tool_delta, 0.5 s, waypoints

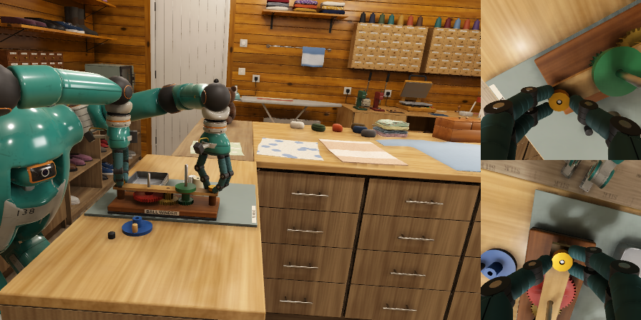R -302 331 877, 0 100 0, -26 0 97, 17, tips 0 -18 146, 12 17 147, -12 16 147. L -54 332 874, 0 100 0, -86 0 52, 16, tips 0 17 146, 12 -16 147, -12 -16 147. Base. Camera 1298, 2 28 96, 100 -6 0

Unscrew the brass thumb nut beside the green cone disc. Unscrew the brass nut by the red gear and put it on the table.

R500500500500500463483t500536476i500471485m500471484 L501500500500500463484t500463476i500530484m500529484 B500500500
